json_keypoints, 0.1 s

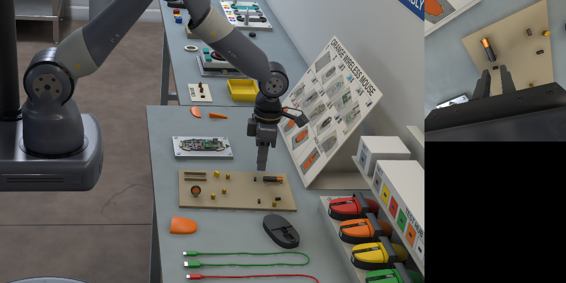R 566 -53 861, 0 0 -100, -17 -98 0, 21. Base. Camera 176 -1511 1697, 16 87 -46, 99 -14 8
{"arm": {"points": [567.1, -52.8, 981.1, 570.1, -32.6, 861.0, 562.9, -73.3, 861.1]}, "base": [0.0, 0.0, 0.000]}

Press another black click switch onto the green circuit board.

{"arm": {"points": [566.1, -51.8, 977.7, 569.2, -31.7, 857.7, 561.8, -72.4, 857.8]}, "base": [-0.1, 0.0, 0.000]}
